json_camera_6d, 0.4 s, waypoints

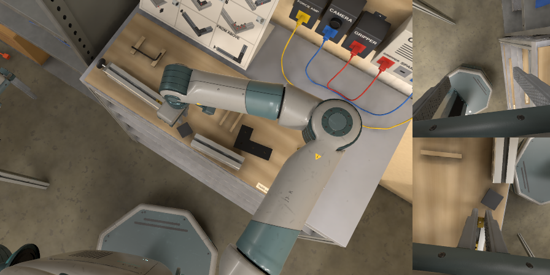R -74 -63 1001, -4 22 98, -58 79 -20, 14. L -490 -55 859, -1 24 97, 56 -80 21, 128. Base. Camera 1867, 1 -24 -97
{"right": {"position": [-0.074, -0.063, 1.001], "rotation": [0.815, 0.572, -0.094, -0.578, 0.791, -0.201], "gripper": 0.014}, "left": {"position": [-0.490, -0.055, 0.859], "rotation": [-0.831, -0.543, 0.125, 0.557, -0.805, 0.207], "gripper": 0.128}, "base": [0.000, 0.000, 0.000]}

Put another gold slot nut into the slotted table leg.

{"right": {"position": [-0.074, -0.062, 1.007], "rotation": [0.820, 0.564, -0.093, -0.571, 0.799, -0.187], "gripper": 0.000}, "left": {"position": [-0.489, -0.055, 0.859], "rotation": [-0.828, -0.546, 0.124, 0.560, -0.803, 0.205], "gripper": 0.128}, "base": [0.000, 0.000, 0.000]}
